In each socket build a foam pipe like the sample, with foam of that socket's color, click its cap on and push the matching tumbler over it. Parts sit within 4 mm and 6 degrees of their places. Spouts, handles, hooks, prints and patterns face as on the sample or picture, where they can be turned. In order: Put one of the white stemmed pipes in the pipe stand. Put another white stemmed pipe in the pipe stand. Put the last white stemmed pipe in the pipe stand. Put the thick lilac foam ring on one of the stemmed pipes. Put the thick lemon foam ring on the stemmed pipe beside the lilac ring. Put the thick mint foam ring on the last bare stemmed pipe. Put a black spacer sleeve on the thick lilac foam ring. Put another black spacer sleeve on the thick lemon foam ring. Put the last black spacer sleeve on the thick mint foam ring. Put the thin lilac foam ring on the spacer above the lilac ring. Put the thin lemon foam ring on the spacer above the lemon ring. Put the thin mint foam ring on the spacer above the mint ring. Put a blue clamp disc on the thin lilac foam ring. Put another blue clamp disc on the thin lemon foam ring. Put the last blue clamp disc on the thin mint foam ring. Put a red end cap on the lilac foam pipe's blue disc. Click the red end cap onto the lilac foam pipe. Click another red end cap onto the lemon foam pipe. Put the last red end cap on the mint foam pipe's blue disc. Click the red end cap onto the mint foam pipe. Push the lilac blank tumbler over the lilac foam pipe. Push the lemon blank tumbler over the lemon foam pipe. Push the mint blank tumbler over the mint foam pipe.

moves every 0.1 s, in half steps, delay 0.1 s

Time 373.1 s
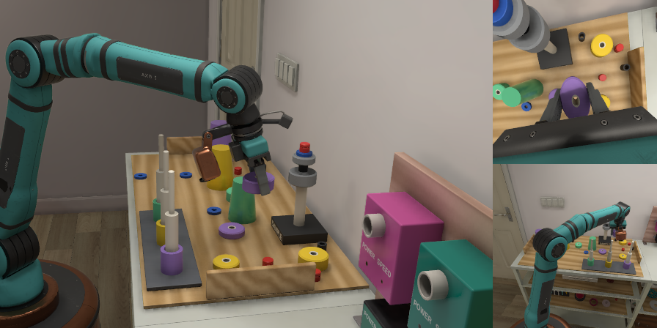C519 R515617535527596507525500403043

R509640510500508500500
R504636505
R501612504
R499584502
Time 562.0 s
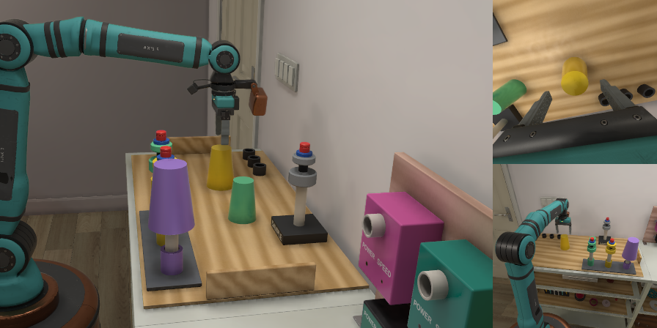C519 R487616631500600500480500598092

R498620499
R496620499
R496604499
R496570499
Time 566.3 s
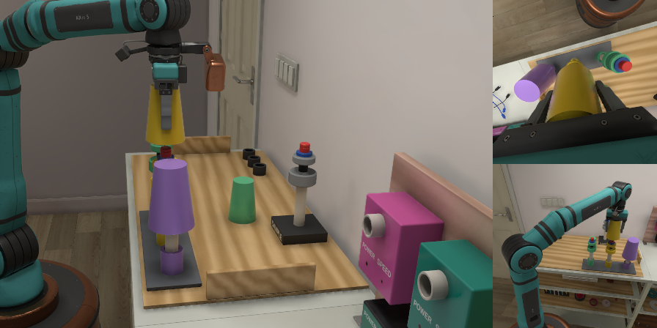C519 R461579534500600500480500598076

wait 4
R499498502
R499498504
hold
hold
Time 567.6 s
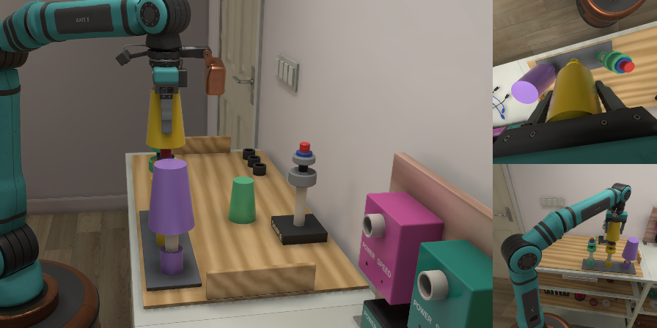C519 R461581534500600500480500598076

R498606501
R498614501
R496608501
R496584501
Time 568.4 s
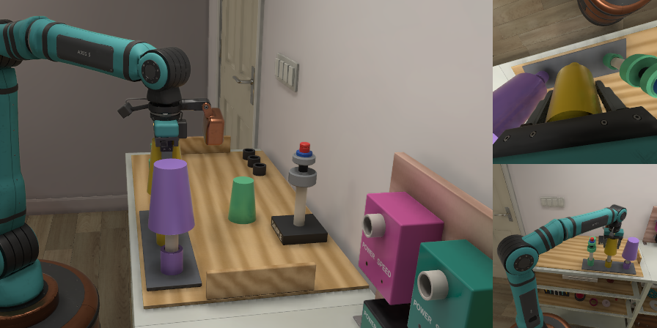C519 R461608534500600500480500598076

R498528501
R498528501
R498528501
hold
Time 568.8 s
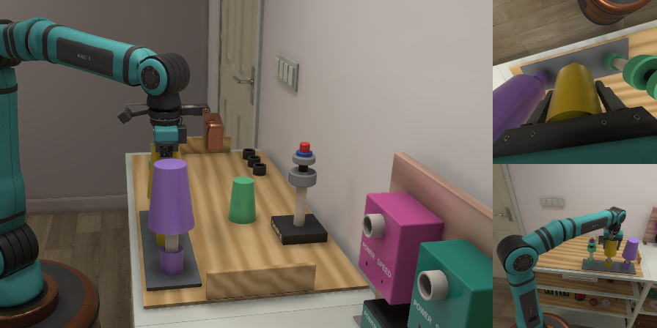C519 R461611534501600500480500598076

hold
hold
hold
R499512502
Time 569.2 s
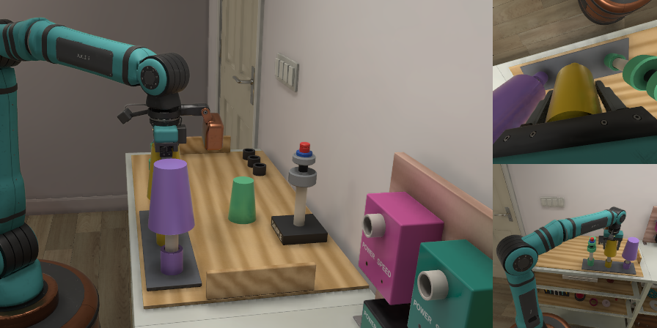C519 R461611534501600500480500598076

R499500502501500502517
R498496501
hold
R496494501
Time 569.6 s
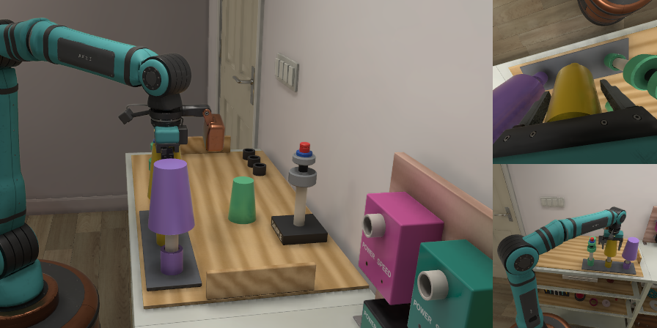C519 R461611534500600500480500598093

hold
hold
hold
R499470502
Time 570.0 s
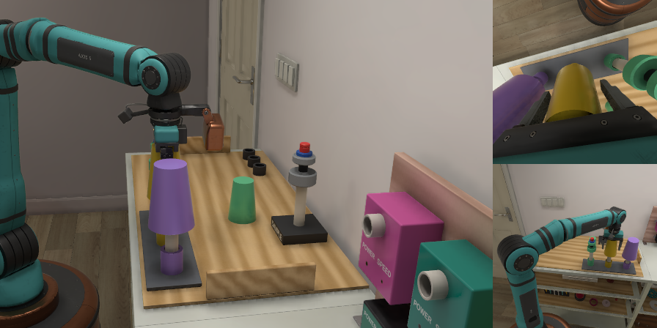C519 R461611534500600500480500598093

R499442502
R499402502
R499376502
R504358505
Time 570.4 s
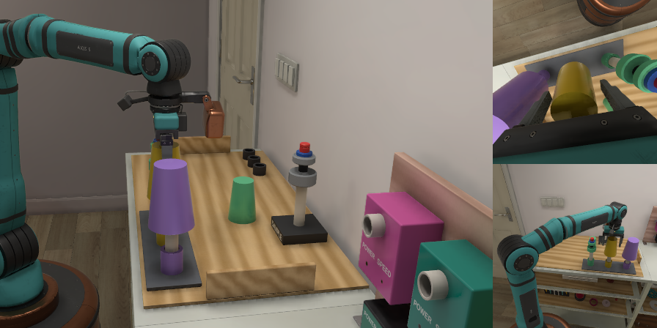C519 R461604534500600500480500598093

R509356512500498500493
R532380535500496500500
R558416559
R579472578500494500500
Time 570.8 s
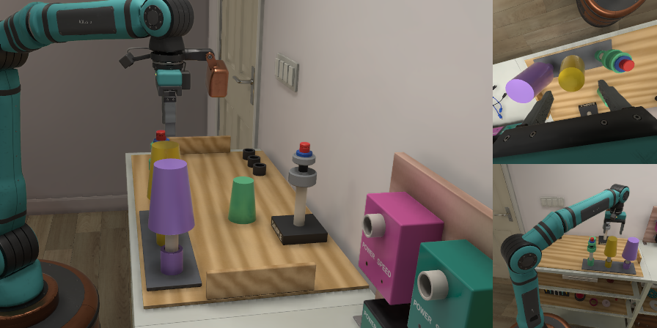C519 R462582536500600500479500598086

R589522590
R589560590500494500500
R584580589500494500500
R581590584
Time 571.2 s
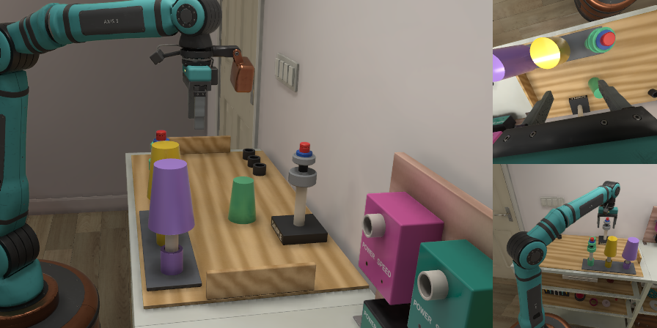C519 R476581548500600500476500597086

R578596582502494499500
R577598578
R577598578501494498500
R575598577499496498500
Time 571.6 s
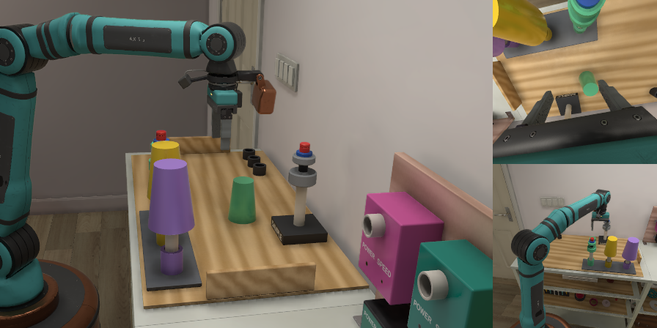C519 R489597562499600500473500596086

R571598572499494498500
R555584558
R538568539
R518540522
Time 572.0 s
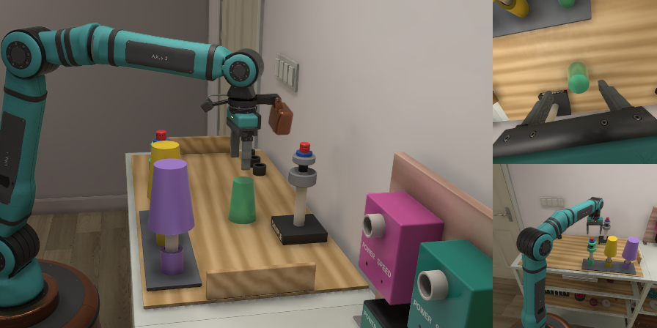C519 R501613573500600499470500596086

hold
hold
hold
hold
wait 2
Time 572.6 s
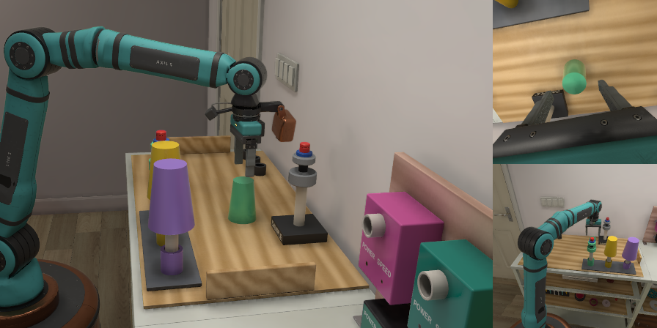C519 R504618576500600500470500595086

R499498498
hold
hold
R498498499
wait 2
R498524499
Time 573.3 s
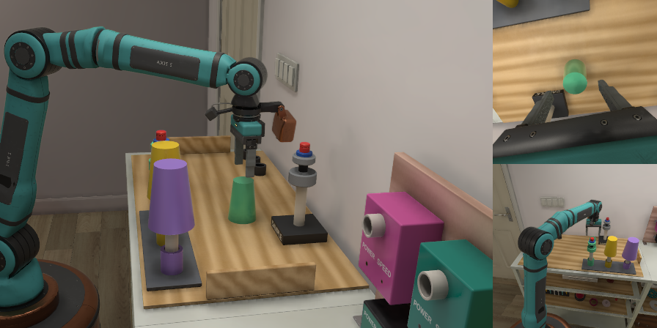C519 R504618576500600500470500595086

R498556501
R498596501
R498620501
R498620501
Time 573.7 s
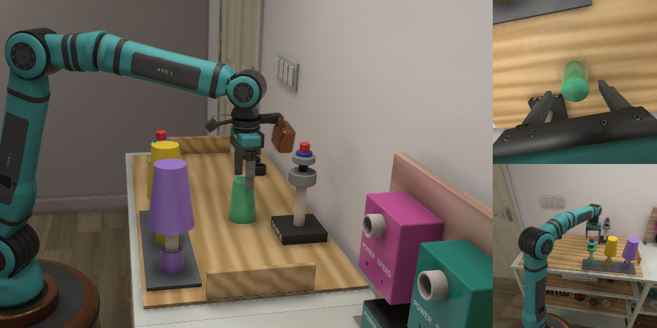C519 R504628576500600500470500595086

R498604499
R498570499
R498538499
R496516501
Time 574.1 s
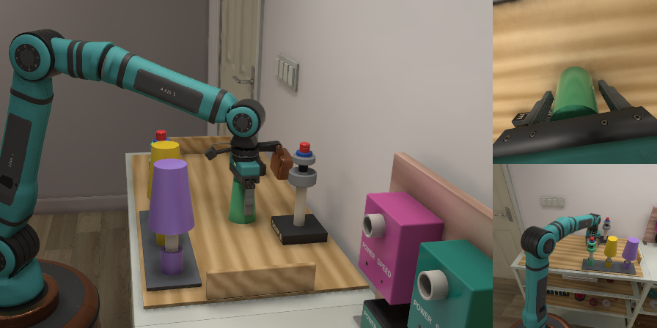C519 R504643576500600500470500595086

hold
hold
hold
R498498501500500500476
hold
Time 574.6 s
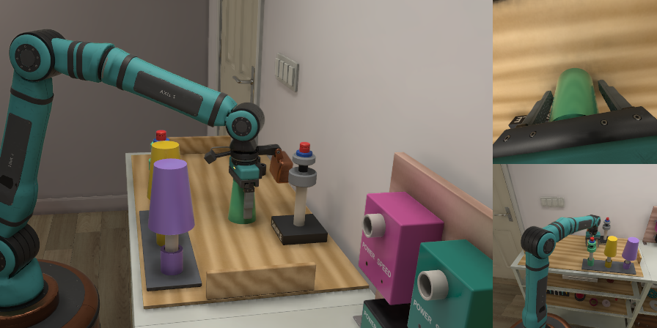C519 R504646576500600500470500595086

hold
hold
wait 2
R498474499500498500490
R498448499
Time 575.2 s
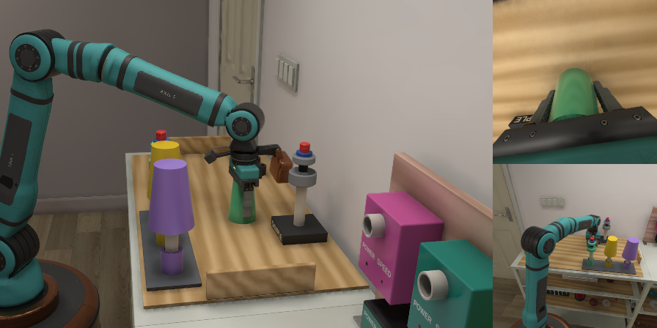C519 R504646576500600500470500595069

R491410498
R484384496
R472370495
R462366492
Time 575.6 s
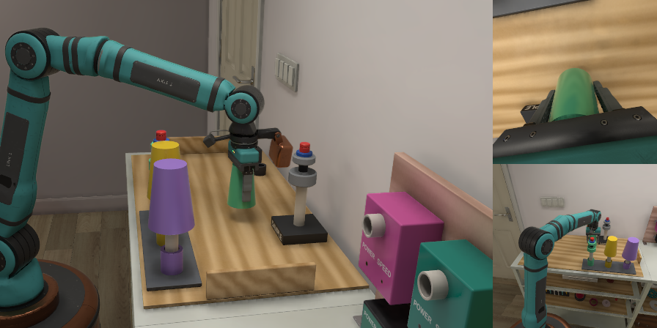C519 R502632575500600500469500595069

R451368488
R442370487
R431378484
R425380483
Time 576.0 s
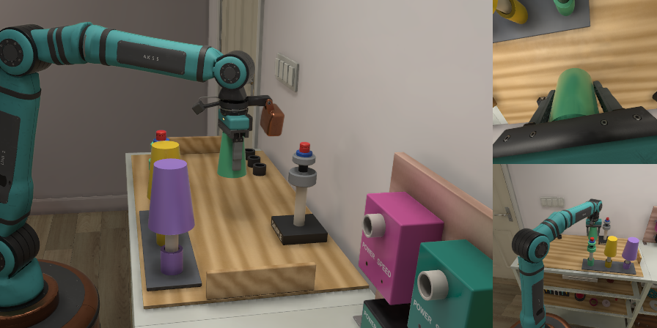C519 R495611574500600500469500595069

R416388481
R412390481
R405396478
R402400477
